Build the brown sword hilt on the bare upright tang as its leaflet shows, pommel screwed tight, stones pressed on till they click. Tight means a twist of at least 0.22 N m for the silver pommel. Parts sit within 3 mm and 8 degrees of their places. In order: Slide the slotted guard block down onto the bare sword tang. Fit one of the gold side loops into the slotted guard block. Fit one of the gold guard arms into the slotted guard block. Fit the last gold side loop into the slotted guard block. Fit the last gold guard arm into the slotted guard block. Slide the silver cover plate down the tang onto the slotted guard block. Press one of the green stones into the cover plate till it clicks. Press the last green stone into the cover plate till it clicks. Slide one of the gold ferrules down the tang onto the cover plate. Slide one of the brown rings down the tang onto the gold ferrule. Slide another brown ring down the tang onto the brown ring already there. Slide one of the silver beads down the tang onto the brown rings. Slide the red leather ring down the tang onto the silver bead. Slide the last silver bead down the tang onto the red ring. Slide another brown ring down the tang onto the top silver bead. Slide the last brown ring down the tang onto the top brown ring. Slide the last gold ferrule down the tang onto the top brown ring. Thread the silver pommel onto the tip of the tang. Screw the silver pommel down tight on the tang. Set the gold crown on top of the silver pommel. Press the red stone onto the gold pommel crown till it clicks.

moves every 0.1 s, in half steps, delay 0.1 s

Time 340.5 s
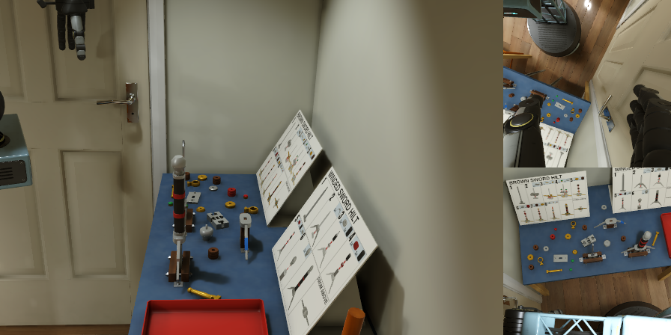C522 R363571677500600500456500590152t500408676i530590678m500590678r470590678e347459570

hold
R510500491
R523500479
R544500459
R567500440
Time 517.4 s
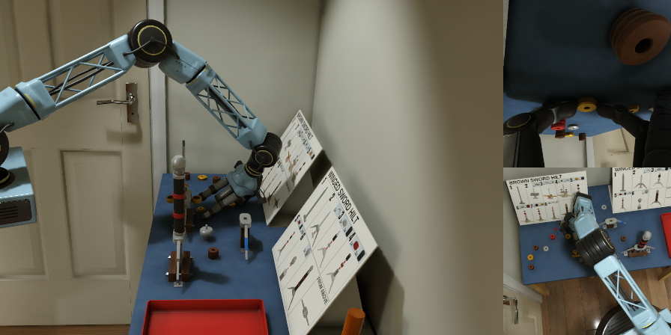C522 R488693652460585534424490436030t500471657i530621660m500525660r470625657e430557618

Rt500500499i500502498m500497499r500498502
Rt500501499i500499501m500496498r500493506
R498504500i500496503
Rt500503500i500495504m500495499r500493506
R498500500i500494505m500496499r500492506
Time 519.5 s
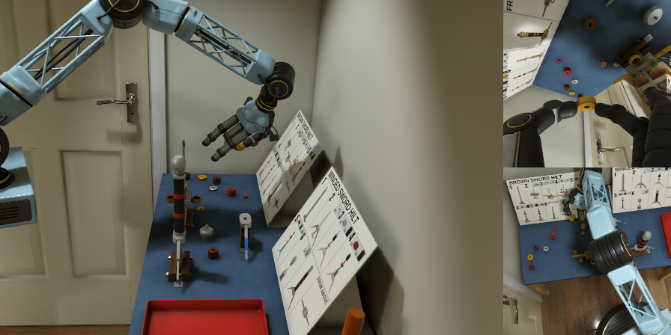C522 R493634640461585536424491436027t500472658i530605671m500522661r470605671e415526606

R398432440r500493504
R394446440t500504498i500495502
R392460440i500496502r500497502
R401478448
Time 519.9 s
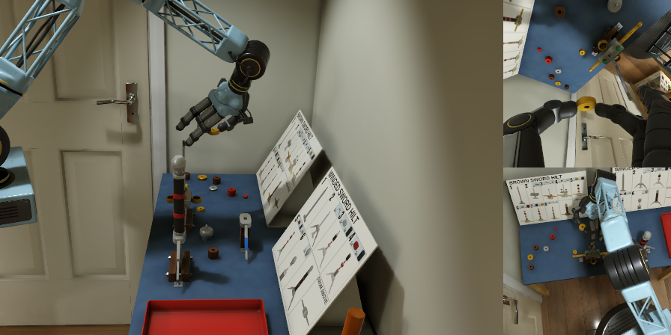C522 R475621629461585536423492436027t500472658i530598675m500522661r470597675e397507596

R419496459
R444512473
R469522486
R486518493498498500500m500494497
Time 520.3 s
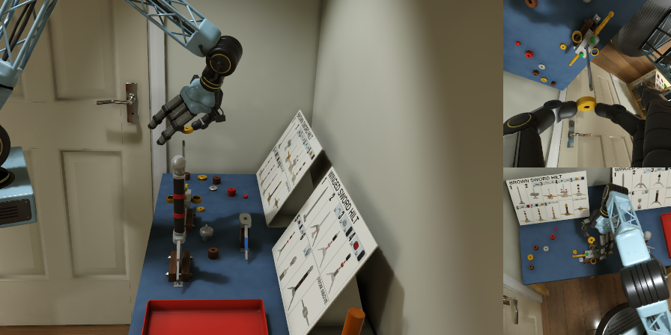C522 R456617619461585536424491436027t500472658i530595676m500522661r470595676e384497589

R494510496t500502499i500504498m500496498r500504498
Ri500509495r500509495
Ri500511494r500511494
Ri500510495r500510494
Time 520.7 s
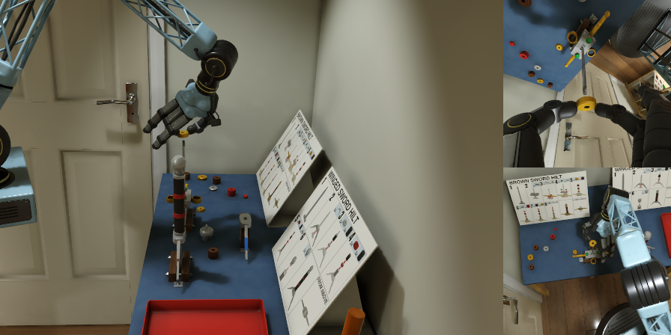C522 R454620618460585535424491436027t500472658i530596676m500523661r470597676e384497589

R502502500498500502500i500507496r500507496
R502506500498500504500
R502508500498500504500
R502508500496500504500i500502499r500502499
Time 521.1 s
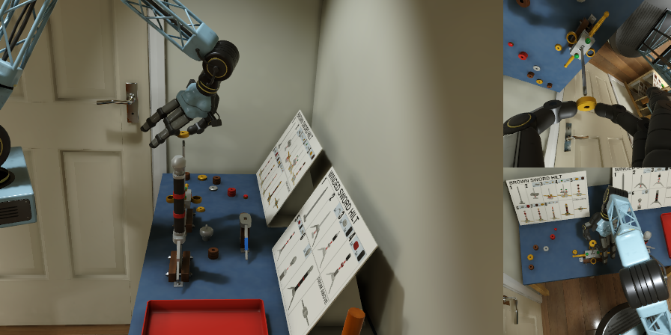C522 R454620618459585534424489436027t500472658i530608669m500523661r470608669e385498589

R502508500496500504500
R502510502
R502510500
R500508500
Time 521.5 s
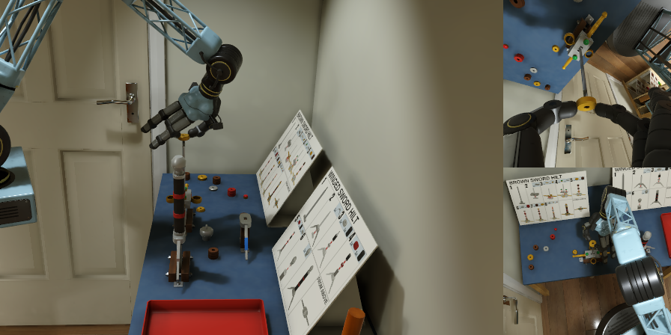C522 R454622618457584532425486436027t500472658i530610668m500523661r470610668e387500591

R500510500
R500512500
R500516500
R500522500
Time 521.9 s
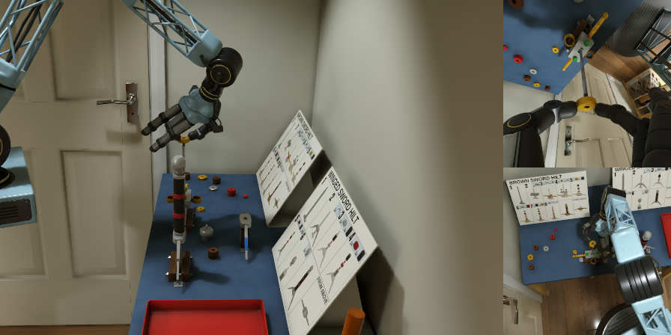C522 R454624618457584532425486436027t500472658i530610668m500523661r470610668e388500592

R500534500
R500544500
R500556500e525524523
R500568500e530530526
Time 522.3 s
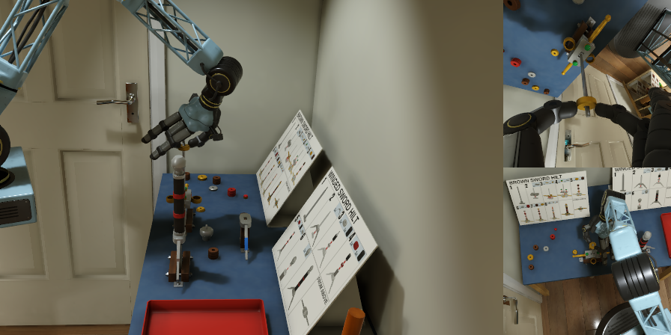C522 R454631618457584532425486436027t500472658i530610668m500523661r470610668e391503594

R500576500
R500576500
R500576500
R500578500
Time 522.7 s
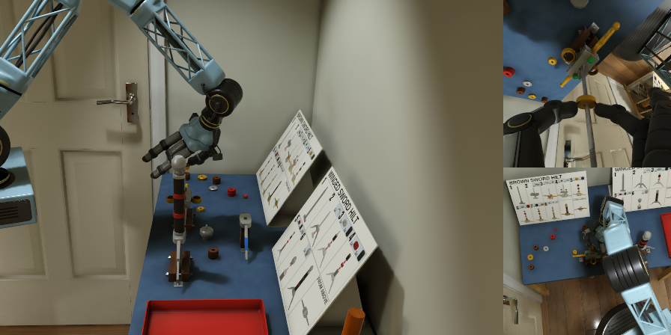C522 R454646618456584532425486436026t500473658i530610668m500522660r470610668e399509599

R500572498
R500562500m500496499
R500546500t500502499i500499501m500495498r500498501
R500534500i500498501m500496498r500497502
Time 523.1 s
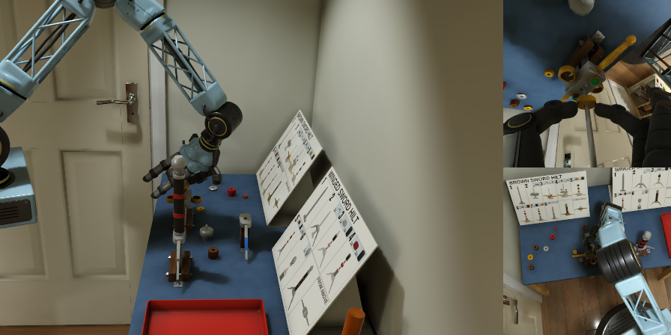C522 R454661618456584532425486435026t500473658i530610668m500522660r470610668e406517603

R500522500i500499501r500499501
R500516500
Ri500501499m500496499r500501499
R500504500
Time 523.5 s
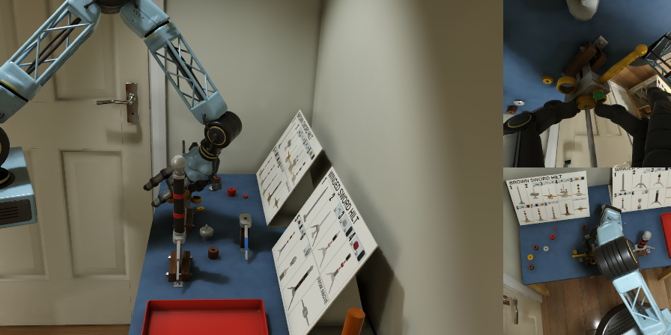C522 R454667618456584532425486436026t500473657i530609669m500522660r470609669e409520604

R500502500
Rt500502500i500499501m500494498r500499501
Ri500496502m500494497r500496502
Rt500501500i500498501m500497499r500498501
Rt500500499i500501499m500501500r500501499
Rt500499500
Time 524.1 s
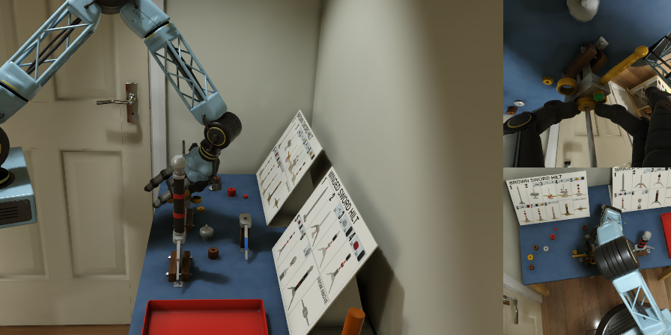C522 R454667618457584532425486436026t500473657i530607670m500522660r470607670e409520604

hold
Rt500498500m500502500
Rt500498500m500502500
Rt500494500i500501499m500506500r500501499
Rt500489502i500508495m500510500r500508495
Rt500489503i500511492m500508500r500511492
Rt500490503i500511492r500511492
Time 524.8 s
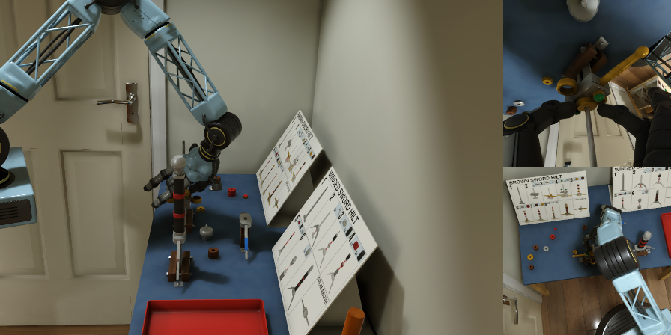C522 R454667618457584532425486436036t500469657i530610667m500528660r470611667e409520604

Rt500492502i500509493r500508493
Rt500500499r500506495
Rt500504499i500503497
Rt500506499i500501499
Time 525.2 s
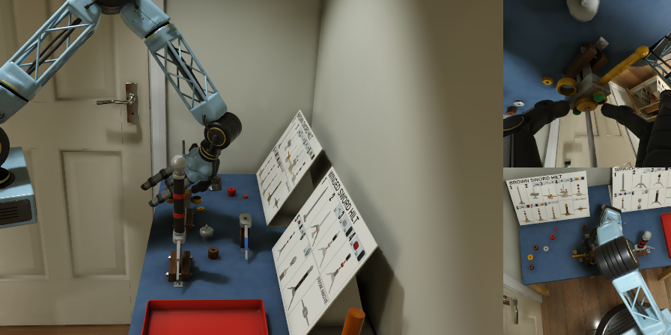C522 R454667618457584532425486436050t500460659i530624658m500533660r470622659e409520604

hold
hold
hold
R500488500
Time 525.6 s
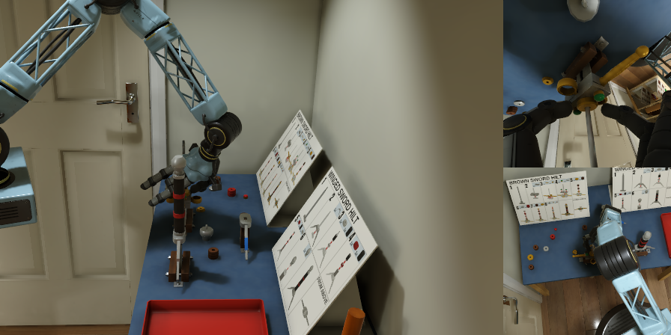C522 R454667618457584532425486436045t500464658i530625657m500533660r470624657e409520604

R500476498
R510472493
R523474487500500502500
R553474479502498504500
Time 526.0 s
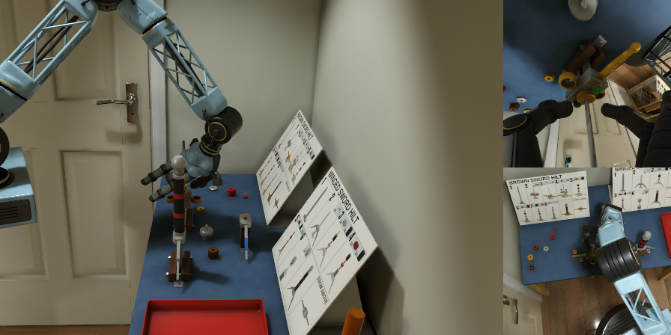C522 R455663617457584532425486436044t500465658i530625657m500533660r470624657e408518603

R579472477504494504500
R596476492504492504500
R599480516504492502500e552552505
R589488545504490502500
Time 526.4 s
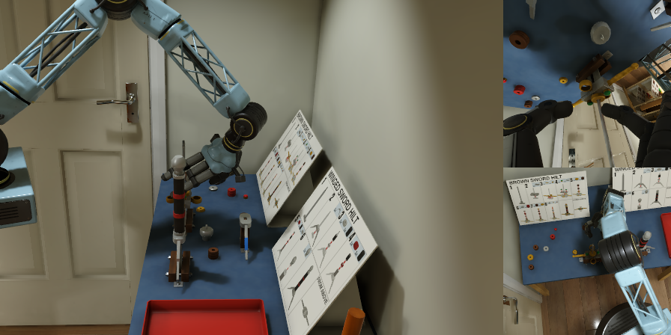C522 R472657614453582532428486432044t500465658i530625657m500533660r470624657e415523600

R574498570504488502500
R550506599502486502500
R527512625502486500500
R502516640502486498500
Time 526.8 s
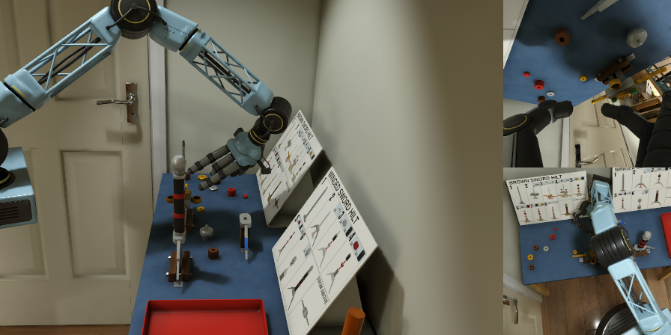C522 R486657630449581529435485426044t500465658i530625657m500533660r470624657e423535605

R480520641502488498500
R462524638502488498500
R448526635500488496500e468524566
R436526630500490496500e460520566
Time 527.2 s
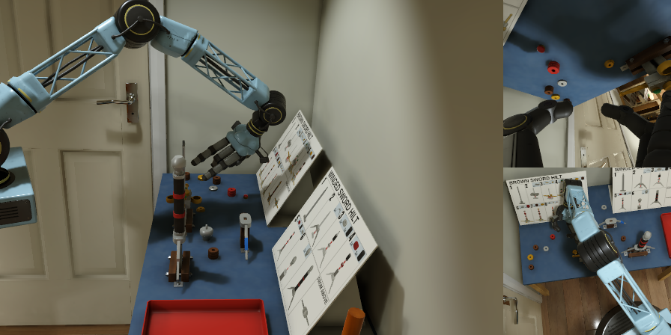C522 R481661659447582524442486420044t500465658i530625657m500533660r470624657e422543617

R425528625500490496500e456516563
R421530617502490496500e455514559
R414534611500490496500
R410540604500490496500
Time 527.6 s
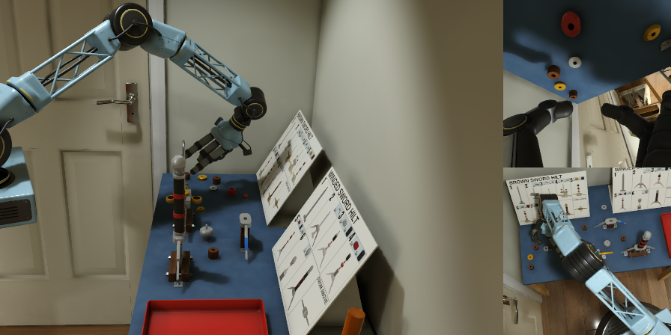C522 R466667685448583519448487415044t500465658i530625657m500533660r470624657e414548630

R409542594500490496500
R422546573500490498500
R437550554500492498500
R464544530502496498500
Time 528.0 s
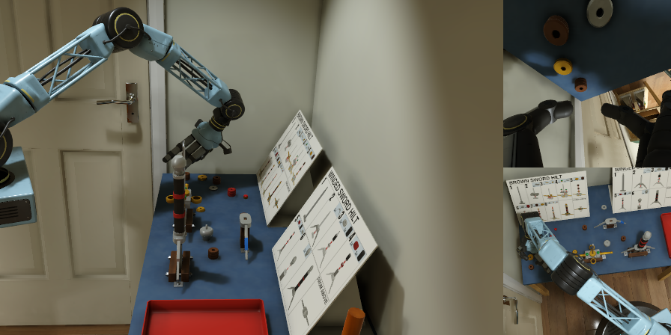C522 R449677703448584514455487412044t500465658i530625657m500533660r470624657e405552641

R481532515502498498500
R494518502
hold
hold
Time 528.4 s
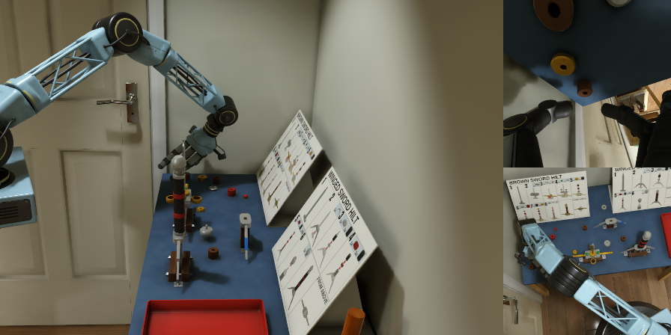C522 R445683706448585514456488411044t500465658i530625657m500533660r470624657e403555644

hold
hold
hold
R500512498500498500500t500501500m500498500
R500526498t500499501m500498499
